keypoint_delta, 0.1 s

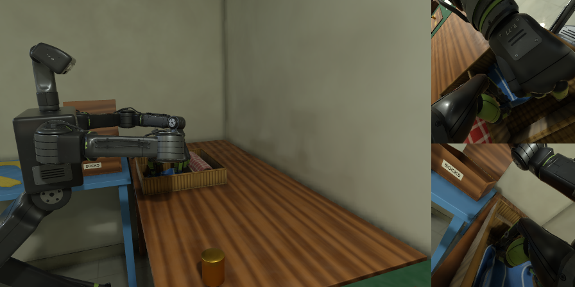R -299 447 1289, -10 94 33, -28 -34 90, 2, tips 15 28 124, 23 44 124, 6 46 125, -10 43 56, -22 42 51. L -188 446 1304, -10 94 32, -28 -33 90, 1, tips 16 -29 124, 23 -44 123, 6 -45 124, -10 -43 56, -22 -42 51. Base. Camera 488, 0 24 97, 100 2 0

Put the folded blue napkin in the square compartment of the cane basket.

R500500500507509476492491524t500493500i502525503m500522501r500498507l501498506 L500500500492490526508509475t500508500i503474503m500477501r500502506l501502506 B500500500
